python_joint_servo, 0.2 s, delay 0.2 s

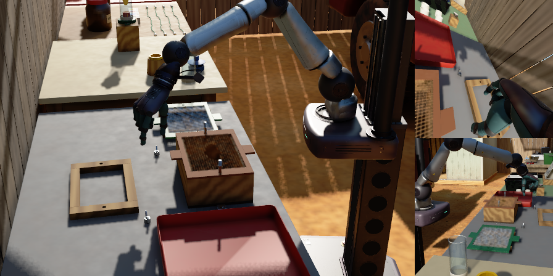R joints -5 40 31 73 0 36 -35, 614 328 159, 6 2 -100, 53 85 5, 47, tips 15 4 125, 15 89 126, 6 43 75, -10 40 66, -22 39 59. Torso joints 600. Base. Camera 399 1802 870, 4 -90 -44, -100 -4 0
arm.servo_j([-0.094, 0.693, 0.538, 1.267, 0.008, 0.635, -0.609])
arm.gripper.move(0.047)
arm.move_thumb(0.015, 0.004, 0.125)
arm.move_index(0.015, 0.089, 0.126)
arm.move_middle(0.006, 0.043, 0.075)
arm.move_ring(-0.010, 0.040, 0.066)
arm.move_little(-0.022, 0.039, 0.059)
torso.move(0.600)
base.move(0.000, 0.000, 0.000)

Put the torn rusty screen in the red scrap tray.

arm.servo_j([0.057, 0.786, 0.786, 1.185, 0.042, 0.972, -1.085])
arm.move_middle(0.006, 0.043, 0.074)
arm.move_little(-0.021, 0.039, 0.059)
